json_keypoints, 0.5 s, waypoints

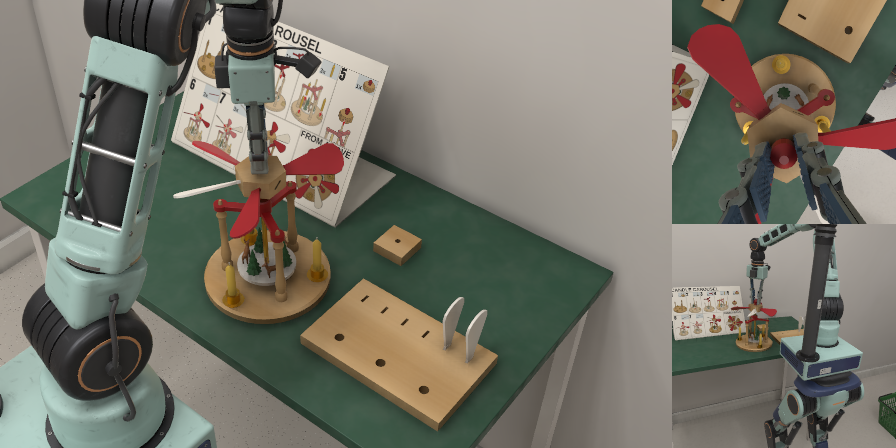R 453 156 263, 1 0 -100, -73 -69 -1, 23. Base. Camera -278 -606 1061, 57 48 -67, 64 -77 0
{"arm": {"points": [452.1, 155.5, 383.1, 468.5, 170.7, 263.2, 437.3, 141.2, 262.9]}, "base": [0.0, 0.0, 0.000]}

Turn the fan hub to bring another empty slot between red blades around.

{"arm": {"points": [452.0, 155.5, 383.1, 472.3, 174.6, 263.3, 433.1, 137.4, 262.9]}}
